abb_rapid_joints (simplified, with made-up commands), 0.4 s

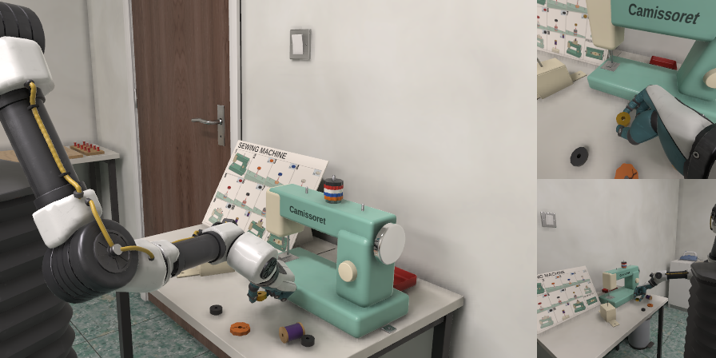R joints -6 29 89 48 -35 18, 447 -348 42, 21 48 -85, 94 -32 5, 13, tips 16 27 124, 15 65 125, 7 45 63, -10 43 56, -22 42 51. Torso joints 400. Base. Camera -429 -879 559, 84 49 -24, 51 -86 1
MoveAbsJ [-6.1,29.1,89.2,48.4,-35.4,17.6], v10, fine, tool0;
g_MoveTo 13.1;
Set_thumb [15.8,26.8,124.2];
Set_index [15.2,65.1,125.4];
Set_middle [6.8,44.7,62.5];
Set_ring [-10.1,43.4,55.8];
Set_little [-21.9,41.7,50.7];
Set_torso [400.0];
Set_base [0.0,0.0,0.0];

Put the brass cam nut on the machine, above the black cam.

MoveAbsJ [-5.4,32.2,86.0,65.8,-33.3,8.2], v200, fine, tool0;
g_MoveTo 0.0;
Set_thumb [17.0,44.0,119.3];
Set_index [18.0,47.2,119.5];
Set_middle [6.8,44.8,62.4];
Set_ring [-10.3,43.7,55.6];
Set_little [-21.4,41.4,51.5];
Set_base [-0.1,0.2,0.0];
